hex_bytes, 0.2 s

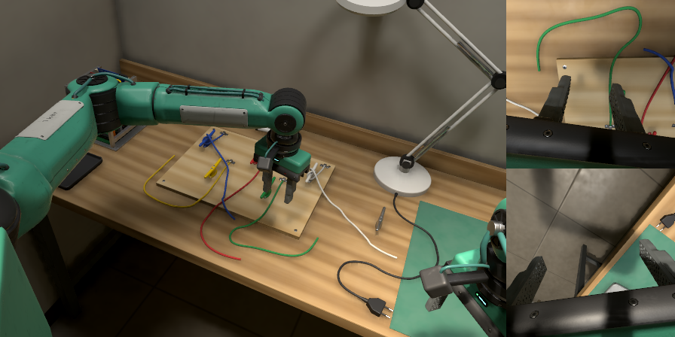R 299 513 282, 0 100 -1, -31 0 95, 110. L 91 650 699, 1 100 0, -80 0 60, 46. Camera 1581, 4 64 77, 100 -6 0

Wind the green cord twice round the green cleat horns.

8047FD7FE8008008010007BA57F87E80880DA8694D
